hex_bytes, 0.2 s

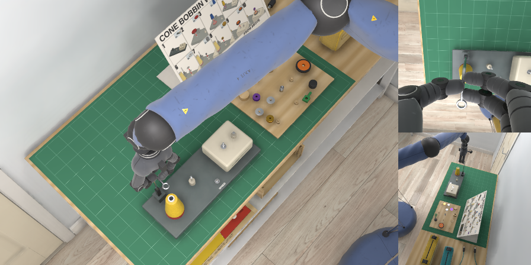R -188 1274 479, -4 100 -1, 70 3 71, 0, tips 0 -13 159, 15 8 160, -15 7 160. Base. Camera 2366, -5 90 43, 100 6 0

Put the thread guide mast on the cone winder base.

7FE7ED80A800800800FFF800800800800800800800800800800800800
